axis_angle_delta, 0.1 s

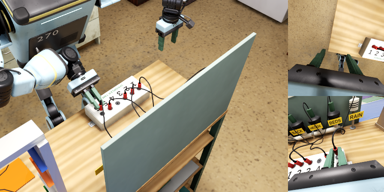R 477 -55 100, 89 7 -45, 7 -100 -1, 12. L 420 323 157, 0 -1 -100, 8 -100 1, 66. Camera 1106 -398 981, -48 43 -76, 63 78 4

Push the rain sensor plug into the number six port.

right position: 0.0 0.0 -1.3; gripper: 0.0
left position: 0.0 0.0 0.0
